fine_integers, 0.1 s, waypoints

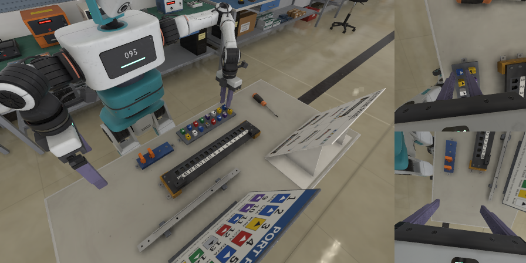R 365 -298 248, 0 0 -100, 99 -12 0, 128. L 331 354 56, 0 0 -100, 99 -12 0, 32. Base. Camera 750 -260 679, -47 45 -76, 70 71 -1
36522,-29779,24792,23503,20827,-31,12800,33050,35364,5608,23475,20794,7,3231,0,0,0

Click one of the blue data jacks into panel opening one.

36534,-29762,24786,23453,20875,-40,12800,33050,35364,3808,23576,20678,-19,3231,-52,5,-2
